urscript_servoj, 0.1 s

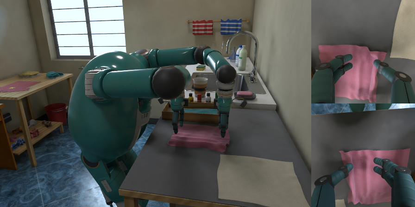R joints 107 52 -81 133 95 -79 11, 305 -63 60, -1 3 -100, -4 100 3, 48, tips 0 -32 145, 12 32 146, -12 32 146. L joints 112 25 -83 75 -81 84 -16, 497 -57 64, 1 1 -100, 4 -100 -1, 50, tips 0 34 146, 12 -33 147, -12 -33 146. Torso joints 452. Base. Camera 516 -1000 524, -29 89 -35, 95 30 -4
servoj([1.8758, 0.9073, -1.4055, 2.3220, 1.6621, -1.3761, 0.2005]) # right
rq_move(159) # right
set_thumb([0.000, -0.032, 0.145]) # right
set_index([0.012, 0.032, 0.146]) # right
set_middle([-0.012, 0.032, 0.146]) # right
servoj([1.9529, 0.4417, -1.4430, 1.3067, -1.4208, 1.4742, -0.2710]) # left
rq_move(155) # left
set_thumb([0.000, 0.034, 0.146]) # left
set_index([0.012, -0.033, 0.147]) # left
set_middle([-0.012, -0.033, 0.146]) # left
set_torso([0.452])
set_base([0.000, 0.000, 0.0000])

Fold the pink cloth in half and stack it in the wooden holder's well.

servoj([1.8750, 0.8589, -1.4128, 2.2883, 1.6478, -1.3749, 0.2235]) # right
rq_move(164) # right
set_thumb([0.000, -0.034, 0.145]) # right
set_index([0.012, 0.033, 0.146]) # right
set_middle([-0.012, 0.033, 0.147]) # right
servoj([1.9382, 0.4716, -1.4519, 1.3492, -1.4320, 1.4677, -0.2674]) # left
rq_move(153) # left
set_base([0.000, 0.000, -0.0002])
